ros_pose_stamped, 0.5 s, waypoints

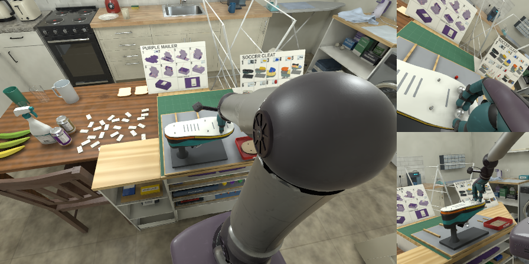R 454 -114 231, -1 0 -100, 90 -44 -1, 21, tips 15 29 125, 24 65 125, 6 64 125, -10 40 66, -22 39 60. Base. Camera 15 129 770, 62 -20 -76, -31 -95 0
pose: {position: {x: 0.4543, y: -0.1145, z: 0.2310}, orientation: {x: -0.849, y: -0.528, z: 0.002, w: 0.004}}
gripper: {position: 0.0210}
thumb: {thumb_x: 0.0150, thumb_y: 0.0287, thumb_z: 0.1248}
index: {index_x: 0.0242, index_y: 0.0650, index_z: 0.1255}
middle: {middle_x: 0.0064, middle_y: 0.0645, middle_z: 0.1248}
ring: {ring_x: -0.0100, ring_y: 0.0405, ring_z: 0.0659}
little: {little_x: -0.0217, little_y: 0.0393, little_z: 0.0597}
base: {forward: 0.0000, left: 0.0000, turn_left: 0.000}

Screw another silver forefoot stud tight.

pose: {position: {x: 0.4545, y: -0.1156, z: 0.2312}, orientation: {x: -0.632, y: -0.775, z: 0.001, w: 0.001}}
gripper: {position: 0.0213}
thumb: {thumb_x: 0.0149, thumb_y: 0.0288, thumb_z: 0.1248}
index: {index_x: 0.0241, index_y: 0.0645, index_z: 0.1255}
middle: {middle_x: 0.0063, middle_y: 0.0646, middle_z: 0.1247}
ring: {ring_x: -0.0101, ring_y: 0.0406, ring_z: 0.0651}
little: {little_x: -0.0214, little_y: 0.0393, little_z: 0.0598}
base: {forward: 0.0001, left: 0.0001, turn_left: 0.000}
